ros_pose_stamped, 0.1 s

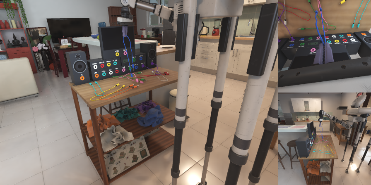R 786 45 1155, 18 4 -98, -16 99 1, 3. Base. Camera -313 671 1209, 77 -51 -39, -57 -82 -5
pose: {position: {x: 0.7860, y: 0.0452, z: 1.1550}, orientation: {x: -0.081, y: 0.992, z: 0.011, w: 0.091}}
gripper: {position: 0.0032}
base: {forward: 0.0000, left: 0.0000, turn_left: 0.000}

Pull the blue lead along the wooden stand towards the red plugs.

pose: {position: {x: 0.7849, y: 0.0476, z: 1.1910}, orientation: {x: 0.010, y: 0.996, z: 0.002, w: 0.092}}
gripper: {position: 0.0040}
